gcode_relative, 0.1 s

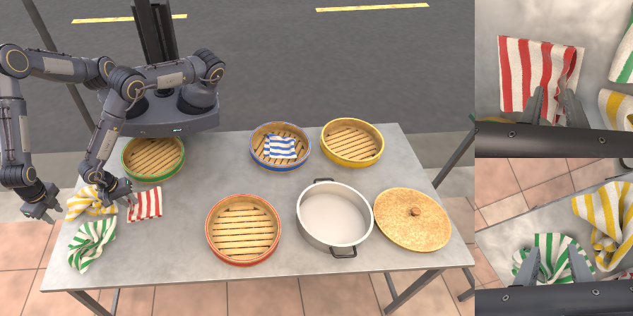R 520 -340 880, -1 0 -100, -96 28 1, 36. L 424 -127 782, -5 31 -95, 15 -94 -31, 27. Base. Camera 1113 254 1796, -65 3 -76, 7 100 -2

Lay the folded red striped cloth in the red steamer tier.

T1 G91 G1 X0.0 Y0.3 Z0.1
T2 G91 G1 X-0.1 Y0.8 Z5.9 A-2.9 B-0.6 C0.0 S27.4
